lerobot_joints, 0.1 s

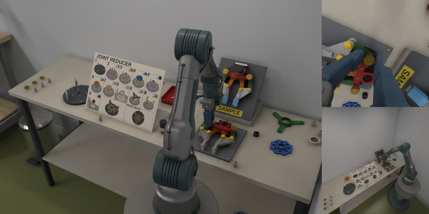R joints -21 25 115 -1 34 93, 501 178 909, 9 2 -100, 94 32 9, 31. Torso joints 143. Base. Camera -573 -523 1911, 59 56 -59, 66 -75 -5
{"j1.pos": -21.1, "j2.pos": 25.1, "j3.pos": 115.1, "j4.pos": -1.1, "j5.pos": 34.5, "j6.pos": 93.1, "grip.pos": 35, "t1.pos": 143.4, "forward.pos": 0.0, "left.pos": 0.0, "turn_left.pos": 0.0}

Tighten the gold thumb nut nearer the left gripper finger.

{"j1.pos": -20.3, "j2.pos": 25.2, "j3.pos": 115.0, "j4.pos": 4.3, "j5.pos": 35.1, "j6.pos": 59.1, "grip.pos": 35, "t1.pos": 143.4, "forward.pos": 0.0, "left.pos": 0.0, "turn_left.pos": 0.0}
